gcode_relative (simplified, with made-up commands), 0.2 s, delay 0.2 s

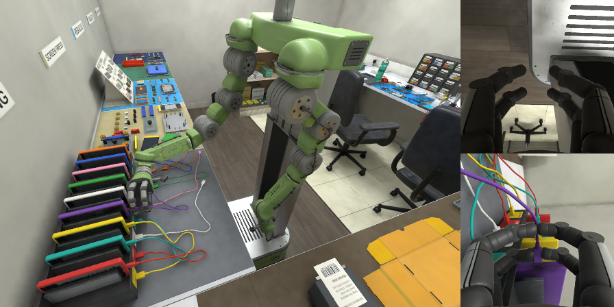R 568 206 928, 10 99 1, 2 -1 100, 0, tips 18 -6 131, 18 7 131, -18 11 130, -18 -11 129. L 17 198 462, -26 0 -96, 0 -100 0, 30, tips 18 23 147, 18 -23 147, -18 -23 147, -18 23 147. Base. Camera 458 674 1495, -29 -72 -63, -94 35 4

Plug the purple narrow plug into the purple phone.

T1 G91 G1 X3.7 Y-0.8 Z0.5
T1 M100 (ring) 0.0 -1.2 1.3
T2 G91 G1 X-0.4 Y0.0 Z0.0 A0.0 B-0.1 C0.0 S30.3
